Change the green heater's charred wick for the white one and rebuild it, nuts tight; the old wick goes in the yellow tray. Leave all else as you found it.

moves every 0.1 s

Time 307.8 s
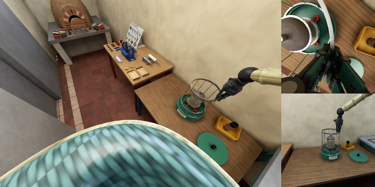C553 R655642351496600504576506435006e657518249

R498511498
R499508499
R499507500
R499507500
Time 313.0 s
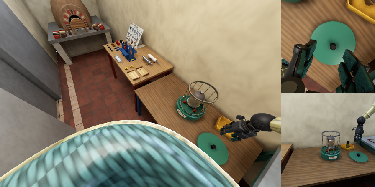C553 R653666288499600500584501446058e666514213

R507542472e509521501
R505545479500500499500e509525507
R504546484e509528512
R502545489e508529515
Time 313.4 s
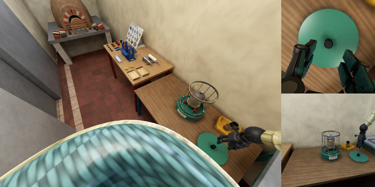C553 R656686279500600500584500446058e670526216

R501540493e506528516
R500532496
R499521499
R499509501
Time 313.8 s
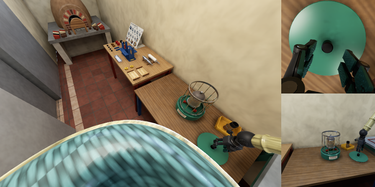C553 R656698277500600500584500446058e672535222

R499502500
hold
hold
hold
hold
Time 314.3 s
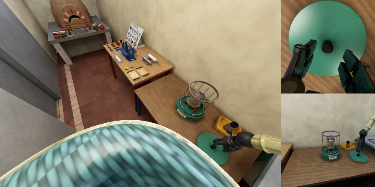C553 R656698277500600500584500446058e672536222

hold
R499499501
hold
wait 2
R499507501500500500496
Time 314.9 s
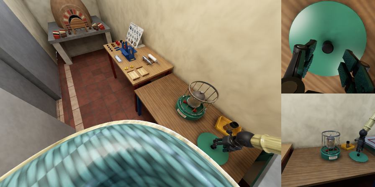C553 R656698278500600500584500446058e672535223

R499515502500500500494
R499522502e503519508
R500526501
R500526500
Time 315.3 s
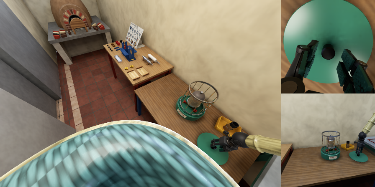C553 R655707278500600500584500446052e673543226

R499523500
R499517501
R499511500
R500505500
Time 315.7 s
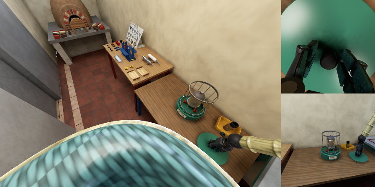C553 R655716278500600500584500446052e673549230

hold
hold
R499500500500500500469
hold
